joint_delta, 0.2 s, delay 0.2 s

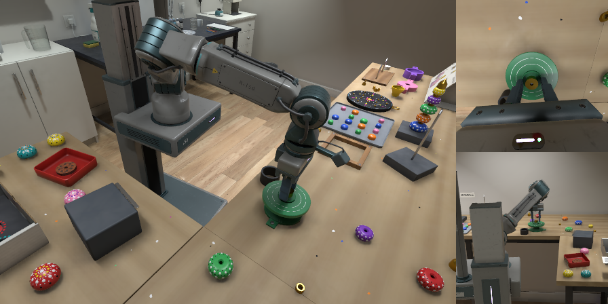R joints 57 56 64 77 -50 77 -167, 610 -246 73, 0 -1 -100, -10 -99 1, 37. Torso joints 451. Camera 675 -731 525, -35 72 -60, 88 47 6

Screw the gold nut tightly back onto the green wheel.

R500500499500500499498463
